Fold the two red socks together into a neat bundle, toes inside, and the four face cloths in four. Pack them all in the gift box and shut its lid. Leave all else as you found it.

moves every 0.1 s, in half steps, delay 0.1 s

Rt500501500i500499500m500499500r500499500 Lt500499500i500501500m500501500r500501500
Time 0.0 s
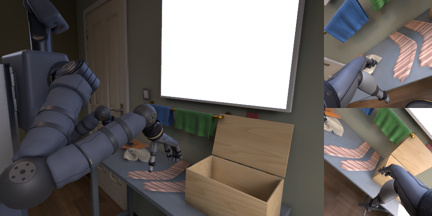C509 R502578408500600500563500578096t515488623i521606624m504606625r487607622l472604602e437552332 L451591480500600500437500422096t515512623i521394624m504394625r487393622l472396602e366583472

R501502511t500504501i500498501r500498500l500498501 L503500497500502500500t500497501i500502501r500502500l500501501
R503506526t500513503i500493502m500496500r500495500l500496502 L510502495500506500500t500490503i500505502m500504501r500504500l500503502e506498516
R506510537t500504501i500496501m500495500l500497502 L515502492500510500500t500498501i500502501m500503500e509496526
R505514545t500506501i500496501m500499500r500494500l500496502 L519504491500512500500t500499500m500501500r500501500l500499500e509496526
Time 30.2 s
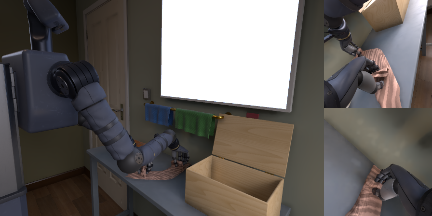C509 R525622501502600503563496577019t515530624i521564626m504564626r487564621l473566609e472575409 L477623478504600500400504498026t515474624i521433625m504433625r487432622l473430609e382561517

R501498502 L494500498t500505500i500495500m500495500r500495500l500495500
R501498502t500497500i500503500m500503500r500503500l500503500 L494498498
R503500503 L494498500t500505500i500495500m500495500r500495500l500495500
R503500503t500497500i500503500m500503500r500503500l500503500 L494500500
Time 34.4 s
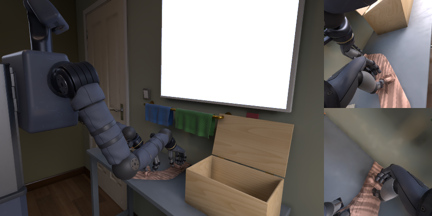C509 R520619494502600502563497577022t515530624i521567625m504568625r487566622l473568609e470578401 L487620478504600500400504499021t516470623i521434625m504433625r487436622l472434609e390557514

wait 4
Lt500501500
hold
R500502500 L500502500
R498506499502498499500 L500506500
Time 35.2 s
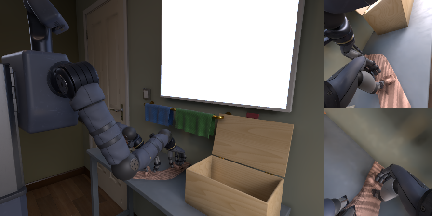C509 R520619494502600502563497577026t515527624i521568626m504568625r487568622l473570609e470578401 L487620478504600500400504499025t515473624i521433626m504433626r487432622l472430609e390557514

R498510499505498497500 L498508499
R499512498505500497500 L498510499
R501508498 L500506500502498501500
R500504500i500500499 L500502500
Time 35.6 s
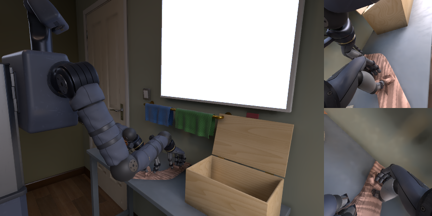C509 R519622494504600505563494578026t515527624i521568626m504568625r487568622l473570609e468578400 L487622478504600500400504499026t515473624i521433626m504433626r487432622l472430609e390558513

L500500500500500500500
hold
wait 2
L500502500t501501501
R500502500
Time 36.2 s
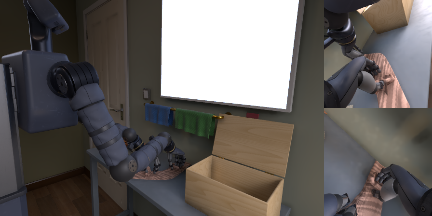C509 R519622494504600505563494578026t515526624i521568625m504568625r487568622l473570609e468578400 L487622478503600500400503498026t515473624i521433626m504433626r487432622l472430609e390558513

L500502500
R500502500
Ri500500501 L500502500
Rt500497500i500502501m500502501r500502500l500503500 Lt501503500i500498500m500497500r500498500l500497500
R501502502i500503501m500503501 L498502499t501504500
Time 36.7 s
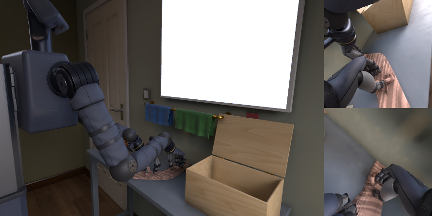C509 R520622494504600505563494578026t515526624i521568625m504568625r487568622l473570609e468578400 L487622478503600500400503498026t515474625i521433626m504433626r487432622l472430609e390558513

R503502505t500496500i500505500m500505501r500504500l500504500 L494502500i500498500r500498500
R503500505t500497500i500505500m500505500l500503500 L494502500t500506500i500497500m500497500r500496500l501497500
R503500505t500497500i500505499m500505500r500504500l500503500 L494502500t500506499r500497500
R503500505t500496500i500504500m500505500r500504500l500503500 L494502500t500508499i500495500m500496500r500495500l500496500
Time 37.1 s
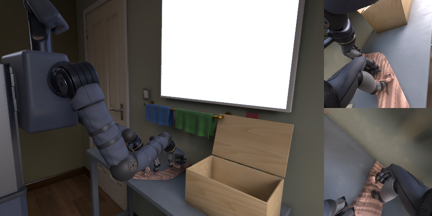C509 R520622495504600505563494578036t515522624i521573626m504573626r487572622l473574609e468578401 L486622478503600500400503498034t515478625i521429626m504429626r487428622l472426609e390559513

R505500504t500496500i500503500m500503500r500504500l500504500 L494502500i500497500r500498500
R505502504t500496500i500503500m500502500r500504500l500504500 L494502500t500504500i500495500m500495500r500495500l500495500
R503502503t500496500i500503500m500502500r500504500l500504500 L494504500i500496500m500495500l500496500
R503502505t500496500i500503500m500503500r500504500l500504500 Lt500502501i500495500m500495500r500495500l500495500
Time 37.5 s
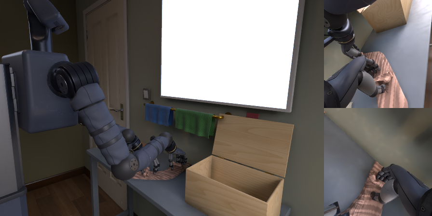C509 R521623496504600505563494578044t515518624i521577625m504577626r487577622l472579609e469578402 L485623478503600500400503498046t515485624i521424626m504424626r487424622l472421609e389559514

R503500505t500496500i500503500m500503500l500503500 L494502498i500496500r500496500
R503500505t500495500i500504500m500504500r500504500l500504500 L494504500t500504500i500495499m500496499r500495500l500496500
R503502503 L494504500i500497500
R505502504t500495500i500504500m500505500r500505500l500504500 L494502500t499507500i500496500m500495500r500496500l501498500
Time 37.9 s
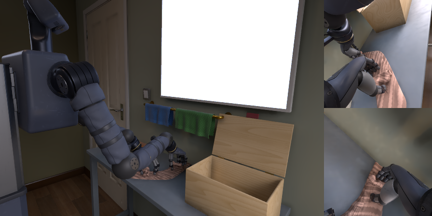C509 R522623497504600505563494578053t515513624i521581625m504581626r487581622l472584610e469578403 L484623478504600500400504498052t515486624i521419625m504419625r487418622l472416609e388560514

R505502506t500496500m500503500 L494502500t499507500m500497500l500497500
R503500505t500493500i500505500m500505500r500505500l501502500 L494504500t500510500i500495500m500495500r500496500l501498500
R503502505l500503500 L494504500i500497500m500497500l500496500
R503502503t500492500i500505500m500505500r500505500l501502499 L494504500t500511499i500494500m500495500r500495500l500495499
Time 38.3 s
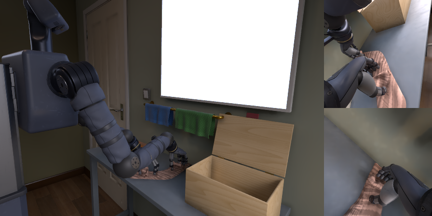C509 R523623498504600505563494578064t515507624i521586626m504586626r487587622l473587609e470577404 L483624478503600500400503498062t515492624i521415625m504414625r487414622l473413609e387560514

R503502503t500493500i500504500m500504500l500504499 L494504500t500510499
R505502506t500493500i500505500m500505500r500504500l500505498 L493504502t501512499i500494500m500494500r500495500l500496499
Rt500493500i500505500m500505500r500505500l499507498 L494504500t501511499i500495500m500494500r500496500l500495498
R503500505i500504500l499506498 L494504500t501511499i500496500m500492500r501495500l500494498
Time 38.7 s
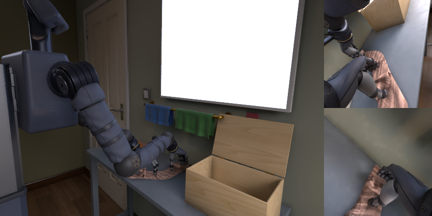C509 R523623499504600505563494578079t515498624i521592626m504591626r487592622l473591609e470577406 L481624478503600500400503498076t515500624i521409626m504409625r487409622l473408608e386560515

R505502506t500495499i500505500m500505500r501505500l499506497 L492504500t501510499i500496500m500492500r501495500l500496498
Rl500504498 L492504500t501508499i500496500m500492500r500496500l500497499
R503502503t499496500i500505500m500505500r500505500l500504498 L494504500t500508499i500495500m500492500r500495500l499496498
R505502506 L494504500i500496500m500494500
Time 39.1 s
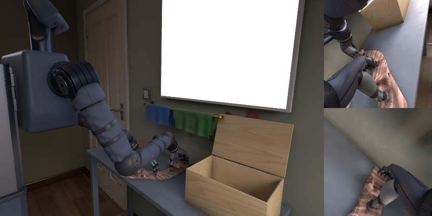C509 R524623499504600505563494578091t516491623i521597626m504597626r488597622l473595607e471577407 L480624478503600500400503498093t515509623i521403626m504400625r488403622l473405607e385561515

R505502506t499497500i500504500m500505500r500505500l499506497 L494504500t500505498i500495499m500493499r500495499l499494497
R503502505t499500500 L494504500t500502499i500496499
R503500503t500498499i500503499m500505499r500505500l500506497 L494504500t501503498i500494498m500494499r500495500l500494497
R505500504t500499500 L494502500i500495498m500496500
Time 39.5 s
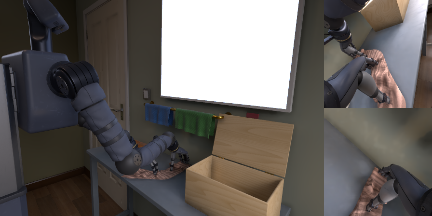C509 R525623501504600505563494578096t515487623i521602625m504602626r488603622l472599605e471576408 L479624478503600500400503498096t515514622i521397625m504393624r487397621l472400605e384561516

R505502504t500501500m500502500 L494504500t501502499i500497499m500498500
Lt501499501i500501501m500500501
R499500502t500504501 Lt501496502m500502501
Lt500495502m500503501
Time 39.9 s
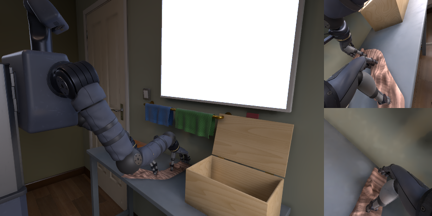C509 R525623501504600505563494578096t515486622i521604625m504605625r487606622l472603603e472576409 L478624478503600500400503498096t516514622i521394624m504390625r488394622l472397603e383561516

Rt500504501 Lt500494501m500504500
Rt500504501 Lt500493501m500504500
Lt500493501m500504500
Rt500503501 Lt500494501
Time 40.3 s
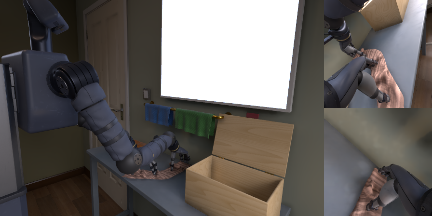C509 R525623501504600505563494578096t515489623i521604625m504605625r487606622l472603603e472576409 L478624478503600500400503498096t515510623i521395625m504393625r488394622l472397603e383561516

Rt500503501 Lt500497501m500503501
Rt500505501
hold
L499504502
hold
Rt500502500
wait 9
R498492499498502501500t500504502i500498501m500497500r500497500l500498501
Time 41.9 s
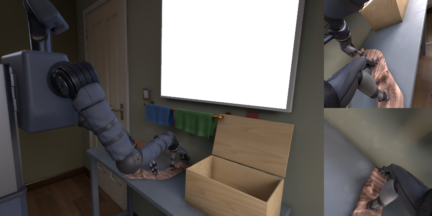C509 R525623501504600505563494578096t515492623i521604625m504605625r487606622l472603603e472576409 L478624478503600500400503498096t515508623i521395625m504395625r488394622l472397603e383561516

R499482498498504501500t500505503i500495501m500496500r500496500l500497502
R499478498498504501500t500502502m500496500r500496500 Lt501498500m501501500
R497482495497504503500t500504500i500499500m500501500r500495500l500496502
R497486495t500510501i500498501m501500500
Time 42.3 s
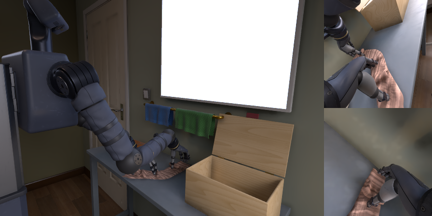C509 R525620501503600503565496576090t515495625i521599626m504601625r488602622l472601604e472576409 L478624478503600500400503498096t515508623i521395625m504395626r488394622l472397603e383561516

R495492494498502501500t500501499i500496500m500495500r500496500l500496502 Lm500501500
R495496494t500500499i500496500m500490500r500496500l500497501
R495498496t500499499i500495499m500493500r500496500l500495502 Lt500498501
R495500494t500503500m500495500r500495500l500497501
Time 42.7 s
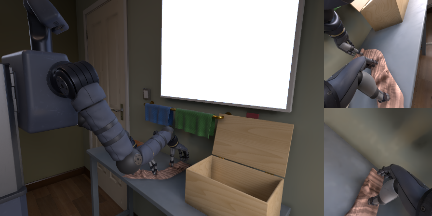C509 R524618499502600502566498575081t515500625i521595626m504597625r488596622l473595607e472576408 L478624478503600500400503498096t516508623i521395625m505395625r488394622l472397603e383561516

R495500494t499508500i500493500m500495500r500492500l500493502 Lm499501500
R496500493t500509500r500495500 L500504500t500498500
R494500492i500492500m500492500r500493500l500493501
R493502494t500501500i500499500m500499500l500499500
